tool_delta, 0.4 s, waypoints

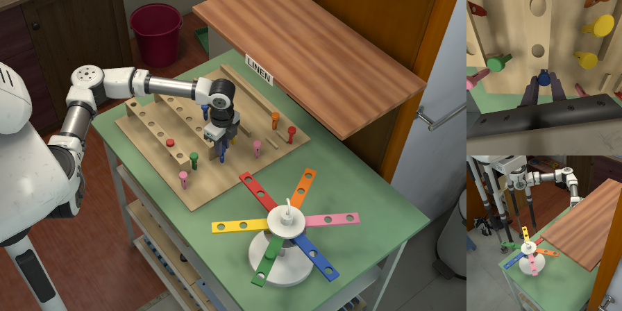R -23 1333 1124, 0 100 0, 61 1 79, 23. Camera 1411, 1 77 63, 100 -1 0

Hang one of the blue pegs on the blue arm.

R437451371500500500477
